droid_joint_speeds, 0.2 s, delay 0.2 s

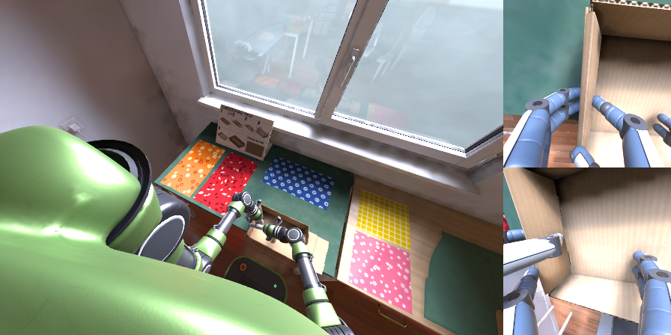R joints -32 -10 81 68 -53 87, 321 79 52, 0 37 -93, 0 -93 -37, 126, tips 0 -79 143, 12 73 147, -12 74 147. L joints 0 -12 87 41 -79 81, 363 150 38, 0 0 -100, 0 -100 0, 12, tips 0 14 147, 12 -15 146, -12 -15 147. Torso joints 775. Base. Camera 95 32 1010, 50 25 -83, 45 -89 0

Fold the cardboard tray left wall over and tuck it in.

[0.00, 0.00, 0.00, 0.00, 0.00, 0.00, 0.05, 0.000, 0.008, 0.002, 0.000, 0.000, 0.000, 0.000, 0.000, 0.000, 0.00, 0.00, 0.00, 0.00, 0.00, 0.00, 0.77, 0.000, 0.028, -0.005, 0.000, 0.000, 0.000, 0.000, -0.008, 0.000, 0.000, 0.000, 0.000, 0.00]
